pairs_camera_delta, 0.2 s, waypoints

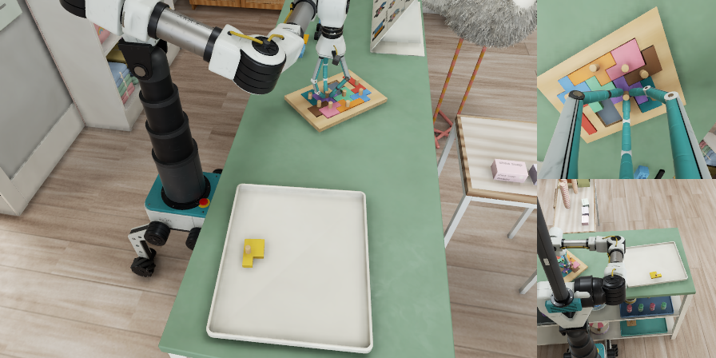R 184 -270 1311, 3 67 74, -90 -30 31, 13, tips 0 -13 198, 11 6 198, -11 6 198. Base. Camera 1660, -3 -66 -75

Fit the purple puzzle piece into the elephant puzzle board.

position x=+0 y=-3 z=-3 rotation rx=+0.4 ry=-0.3 rz=-0.4 grip=+21 thumb thumb_x=+0 thumb_y=-10 thumb_z=+0 index index_x=+10 index_y=+6 index_z=+1 middle middle_x=-10 middle_y=+6 middle_z=+1
